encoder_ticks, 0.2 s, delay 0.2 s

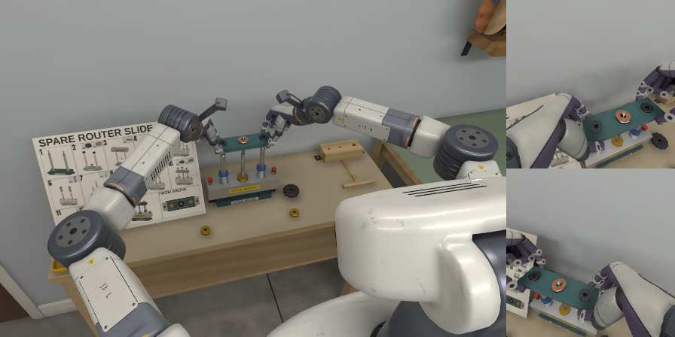R joints 93 28 -96 70 -96 42 -124, 735 -65 231, -1 48 -88, 100 0 -1, 27, tips 15 17 124, 15 74 125, 6 45 63, -10 43 56, -22 42 51. L joints 80 28 -73 70 71 -53 51, 737 71 231, 0 -48 -88, -100 0 0, 27, tips 14 -17 124, 14 -74 125, 6 -45 63, -10 -43 56, -22 -42 51. Torso joints 682. Base. Camera -32 203 890, 69 -21 -70, -26 -97 4
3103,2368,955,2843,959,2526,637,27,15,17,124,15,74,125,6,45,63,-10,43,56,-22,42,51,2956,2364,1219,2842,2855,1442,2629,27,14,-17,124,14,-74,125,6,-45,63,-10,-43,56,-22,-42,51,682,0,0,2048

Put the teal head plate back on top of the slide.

3090,2367,952,2838,955,2519,635,12,17,39,119,18,52,120,6,45,63,-10,42,56,-21,41,52,2940,2362,1219,2837,2852,1453,2626,12,15,-40,119,17,-51,119,6,-45,63,-10,-43,56,-22,-42,51,683,0,0,2048
